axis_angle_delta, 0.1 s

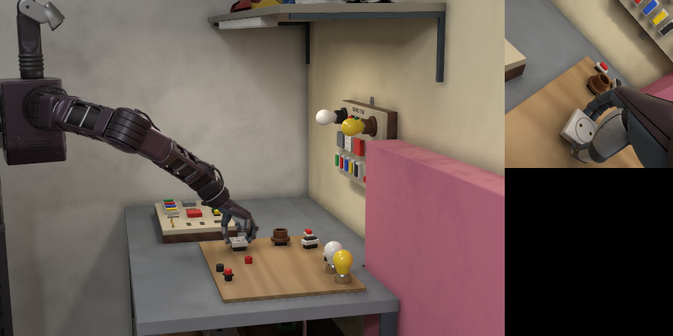R 503 -350 37, 0 0 -100, 99 -16 0, 42, tips 13 12 104, 20 65 105, 5 67 105, -8 34 56, -18 33 50. Base. Camera -164 -2043 564, 38 91 -18, 92 -39 -2

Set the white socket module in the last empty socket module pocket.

position: -0.1 0.0 0.0; gripper: 3.8; thumb: 0.0 -0.1 0.0; index: -0.1 0.0 0.0; middle: 0.0 -0.5 0.0; ring: 0.0 0.0 -0.1; little: 0.0 0.0 0.0
base: 0.0 0.0 0.0
